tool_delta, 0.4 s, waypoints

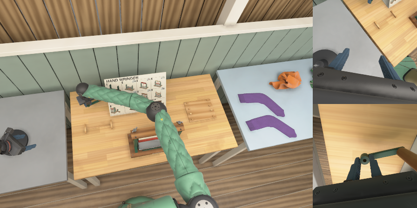R -352 1397 692, -4 100 0, 85 3 52, 23. L -584 1187 349, 33 83 46, 81 0 -58, 78. Base. Camera 1462, 9 89 46, 100 -10 0

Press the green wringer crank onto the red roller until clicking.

R378465432524507506486 L500500500 B500500500
